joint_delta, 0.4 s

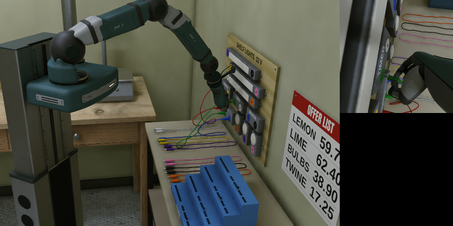R joints -54 64 75 18 142, 462 577 190, 13 82 -56, 20 -57 -80, 1, tips 17 33 107, 19 53 109, 7 46 62. Torso joints 901. Base. Camera 879 -1002 854, -37 83 -41, 91 41 2

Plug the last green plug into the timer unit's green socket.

R503514469520498499t501511493i503486490m500500500 B500500500
